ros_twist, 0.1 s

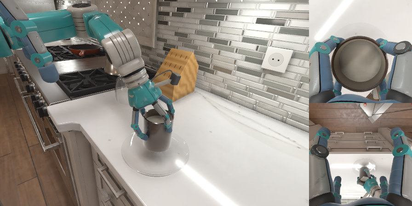R 353 38 1226, 0 0 -100, 0 100 0, 126, tips 0 -73 123, 72 0 123, 0 72 123, -72 0 123. L 538 263 1016, 45 -4 -89, 58 -74 32, 77, tips 0 43 122, 44 0 123, 0 -48 123, -47 0 123. Camera 545 -127 1287, -5 88 -46, 100 8 5

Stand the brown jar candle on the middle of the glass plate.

right_twist: {linear: {x: 0.000, y: 0.000, z: 0.000}, angular: {x: 0.00, y: 0.00, z: 0.00}}
right_gripper: {position: 0.126}
right_thumb: {thumb_x: 0.000, thumb_y: 0.000, thumb_z: 0.000}
right_index: {index_x: 0.000, index_y: 0.000, index_z: 0.000}
right_middle: {middle_x: 0.000, middle_y: 0.000, middle_z: 0.000}
right_ring: {ring_x: 0.000, ring_y: 0.000, ring_z: 0.000}
left_twist: {linear: {x: 0.000, y: 0.000, z: 0.000}, angular: {x: 0.00, y: 0.00, z: 0.00}}
left_gripper: {position: 0.063}
left_thumb: {thumb_x: 0.000, thumb_y: 0.000, thumb_z: 0.000}
left_index: {index_x: 0.000, index_y: 0.000, index_z: 0.000}
left_middle: {middle_x: 0.000, middle_y: 0.000, middle_z: 0.000}
left_ring: {ring_x: 0.000, ring_y: 0.000, ring_z: 0.000}
